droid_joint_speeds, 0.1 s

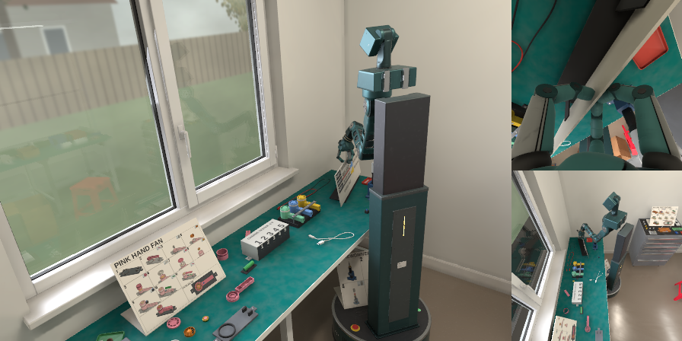R joints 16 25 87 32 -96 120, 529 -78 937, -4 -7 -100, -61 -79 8, 1, tips 0 -12 137, 7 4 134, -6 4 133. Torso joints 764. Base. Camera -1453 923 1803, 91 -19 -37, -24 -97 -10

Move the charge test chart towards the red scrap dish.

[-0.09, 0.03, -0.10, -0.03, 0.11, 0.03, 1.00, 0.000, 0.000, 0.000, 0.000, 0.000, 0.000, 0.000, 0.000, 0.000, -0.001, 0.000, 0.000, 0.00]
